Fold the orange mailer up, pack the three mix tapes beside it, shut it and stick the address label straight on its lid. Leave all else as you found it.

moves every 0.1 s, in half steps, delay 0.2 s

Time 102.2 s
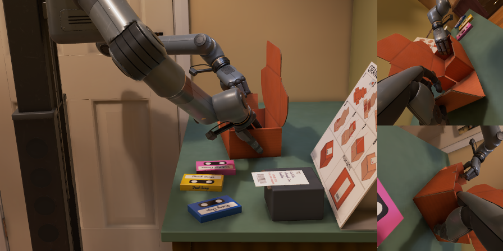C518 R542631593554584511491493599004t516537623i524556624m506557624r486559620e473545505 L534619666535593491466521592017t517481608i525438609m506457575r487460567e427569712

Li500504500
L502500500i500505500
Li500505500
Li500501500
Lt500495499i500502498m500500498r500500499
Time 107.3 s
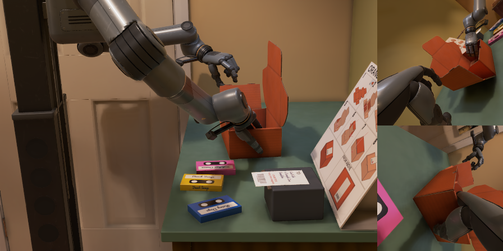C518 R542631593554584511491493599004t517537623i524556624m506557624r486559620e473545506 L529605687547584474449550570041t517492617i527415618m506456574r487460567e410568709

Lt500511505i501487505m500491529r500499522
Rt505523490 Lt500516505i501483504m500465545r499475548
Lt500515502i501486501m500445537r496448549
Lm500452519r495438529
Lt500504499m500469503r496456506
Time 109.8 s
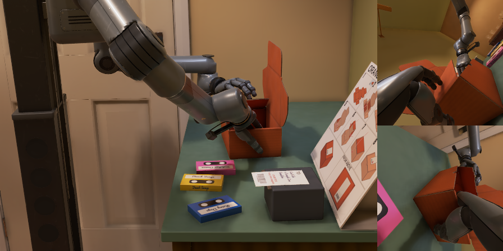C518 R542631593554584511491493599004t517537623i524556624m506557624r486559620e473545506 L536616648554559441487576564073t517498623i528409625m506409624r483408621e427580689

L507504474529506501500
L507510482529506501500
L506512489526504499500
L505508493516502499500
hold
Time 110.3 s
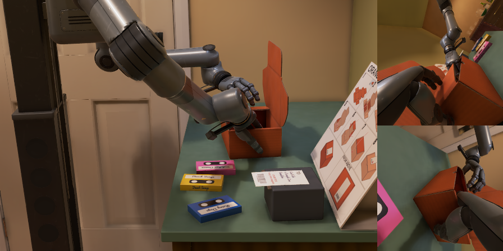C518 R542631593554584511491493599004t517537623i524556624m506557624r486559620e473545506 L537616642552572453491559580073t517498623i528409625m506409624r483408621e428579693

L502502500502500500500
L502504500
Lt500497500i500501500m500501500r500501500
L504510501506500501500t500492500i499507500m500507500r501507500
L507518505516502501500t500499500i499512500m500512500r501512500
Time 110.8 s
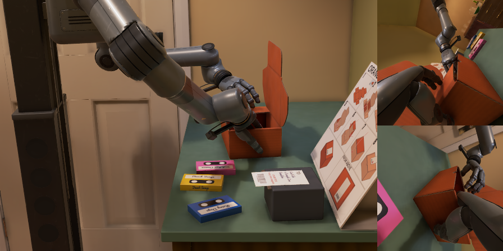C518 R542631593554584511491493599004t517537623i524556624m506557624r486559620e473545506 L537617641552573457492555583073t517498623i528409625m506409624r483408621e428578695

L507524507523504502500i500500501m500512500r501512500
L507526507525504501500i500497500m500512500r501512500
L507526505522502500500t500497500i500501499m500505500r500504500
L505524503520502500500t501491501i499507500m500499500r500499500
L502522502521500502500r500498500
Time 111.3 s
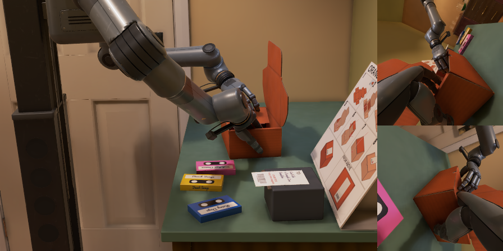C518 R542631593554584511491493599004t517537623i524556624m506557624r486559620e473545506 L538621642551579467494542590064t516497623i527411625m506422625r485422621e431578697

L502522502523500502500t500494500
L502520502519500502500t500495500i500505500m500502500r500503500
L503516504516500501500t500496499i500505499
L503514504515500501500t500496499i500506499m500504499r500504500
L502512502515500501500t500495500i500506500m500504500r500504500
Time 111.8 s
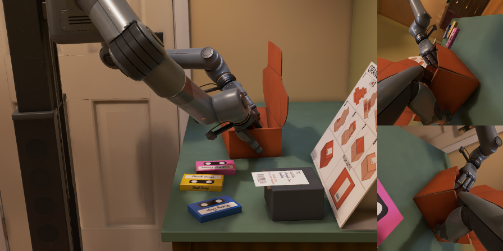C518 R542631593554584511491493599004t517537623i524556624m506557624r486559620e473545506 L538627644550585483494523597050t517486624i527418625m506422625r485424621e432577697

L502510502513500502500t500495500i500506500m500505500r500504500
L500506502510500500500t500494500i500506500m500505500r500503500
L500506502510500500500t500493499i499507499m500505499r500504500
L503506504511500502500t500492499i499507499m500506499r500504500
L503504504506500501500t500492498i499507499m500506499r500504500
